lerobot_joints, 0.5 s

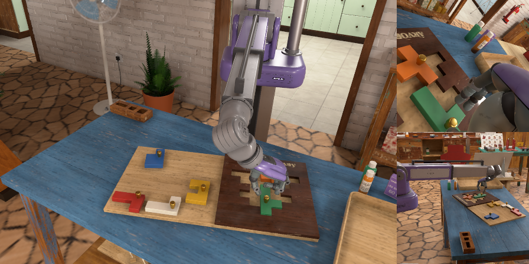R joints 4 85 252 37 -100 -111, 726 65 68, -2 5 -100, -32 95 6, 33, tips 15 23 122, 24 71 123, 6 71 123, -9 31 76, -18 32 67. Torso joints 624. Camera 1398 -34 661, -83 -11 -54, -15 99 3
{"j1.pos": 3.7, "j2.pos": 85.2, "j3.pos": 252.1, "j4.pos": 37.4, "j5.pos": -100.4, "j6.pos": -110.7, "grip.pos": 35, "thumb_x.pos": 14.6, "thumb_y.pos": 23.4, "thumb_z.pos": 122.1, "index_x.pos": 23.7, "index_y.pos": 71.5, "index_z.pos": 122.9, "middle_x.pos": 6.4, "middle_y.pos": 71.4, "middle_z.pos": 123.3, "ring_x.pos": -8.5, "ring_y.pos": 31.4, "ring_z.pos": 75.6, "little_x.pos": -18.2, "little_y.pos": 31.9, "little_z.pos": 67.4, "t1.pos": 624.0}

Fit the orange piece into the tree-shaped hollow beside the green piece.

{"j1.pos": 2.2, "j2.pos": 86.4, "j3.pos": 160.5, "j4.pos": 36.8, "j5.pos": -94.9, "j6.pos": -102.1, "grip.pos": 36, "thumb_x.pos": 14.7, "thumb_y.pos": 23.6, "thumb_z.pos": 122.2, "index_x.pos": 23.7, "index_y.pos": 71.6, "index_z.pos": 122.9, "middle_x.pos": 6.4, "middle_y.pos": 71.4, "middle_z.pos": 123.3, "ring_x.pos": -8.5, "ring_y.pos": 31.4, "ring_z.pos": 77.6, "little_x.pos": -18.2, "little_y.pos": 32.9, "little_z.pos": 69.4, "t1.pos": 623.9}
